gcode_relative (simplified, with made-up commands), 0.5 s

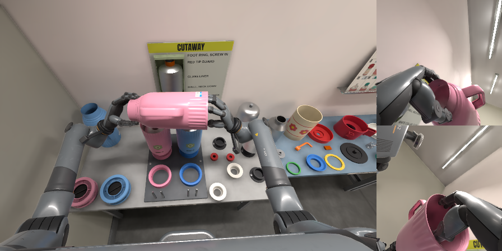R 501 -65 440, 15 99 5, -2 -4 100, 88, tips 18 2 126, 29 105 124, 6 108 124, -18 106 121. L 537 171 436, -17 -97 16, -77 3 -64, 74, tips 17 -3 123, 28 -92 125, 6 -96 124, -16 -89 121. Base. Camera 125 -4 869, 61 -3 -79, -5 -100 0

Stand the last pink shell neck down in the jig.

T1 G91 G1 X0.0 Y0.0 Z0.0 A0.0 B0.0 C0.0 S96.0
T1 M100 (thumb) 0.5 -2.1 -2.1
T1 M100 (index) 0.0 1.2 -1.1
T1 M100 (middle) 0.0 -1.5 1.0
T1 M100 (ring) -1.0 2.2 -0.5
T2 G91 G1 X0.1 Y0.5 Z0.3 A0.2 B-0.2 C0.0 S81.5
T2 M100 (thumb) -4.1 47.1 7.2
T2 M100 (index) 2.0 -26.6 0.6
T2 M100 (middle) 0.0 -19.9 1.1
T2 M100 (ring) 0.0 -10.0 -0.1
